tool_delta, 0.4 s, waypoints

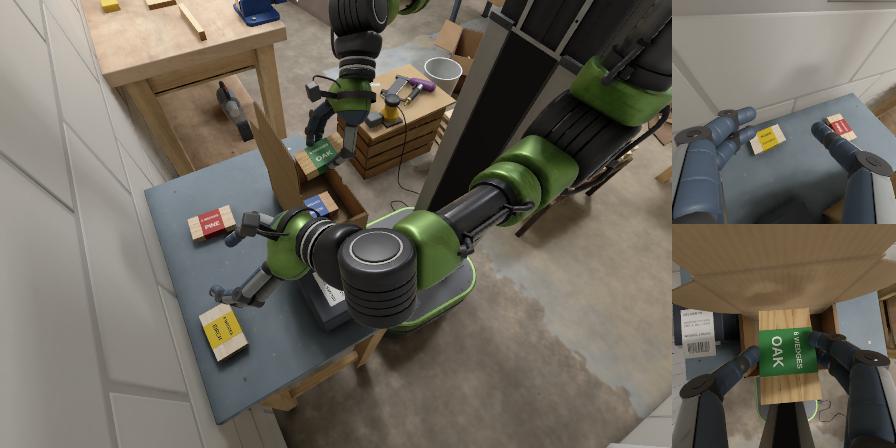R -15 450 443, -40 90 -19, -47 -2 88, 53, tips 0 -33 145, 12 34 146, -12 39 147. L -141 414 187, -83 56 -2, -4 -3 100, 60, tips 0 39 145, 12 -38 147, -12 -38 147. Base. Camera 662, 2 85 53, 100 -2 0

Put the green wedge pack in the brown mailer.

R458504616502514499485t500515496i500491499m500483497 L500500500500500500501t500500500i500500500m500500500 B500500500
